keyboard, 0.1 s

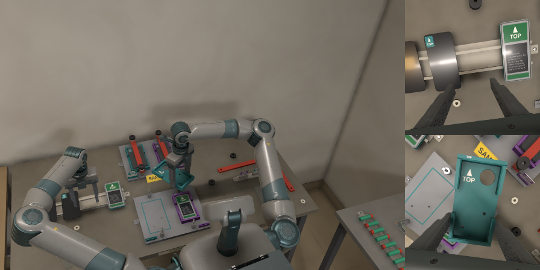R -36 1245 1162, 0 100 0, 59 0 81, 89. L -426 1301 1067, 1 100 0, 94 -1 33, 76. Base. Camera 1379, 3 65 76, 100 -5 0

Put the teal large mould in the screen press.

R> a12 f3 s19 e4 x10 L> a24 f1 s1
